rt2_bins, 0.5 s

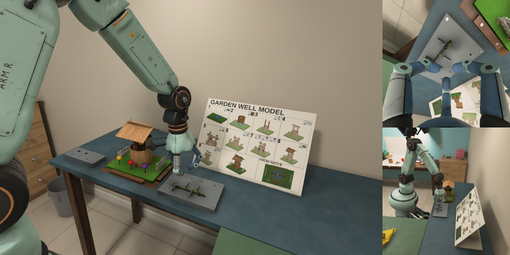R 346 -205 81, 6 -13 -99, 99 10 5, 26, tips 0 -21 133, 18 10 133, -18 11 133. Base. Camera -148 -398 454, 87 31 -37, 35 -94 4

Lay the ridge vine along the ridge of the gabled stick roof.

0 118 122 112 152 140 102 207 128 128 128 128 128 128 128 128 128 128 128 128
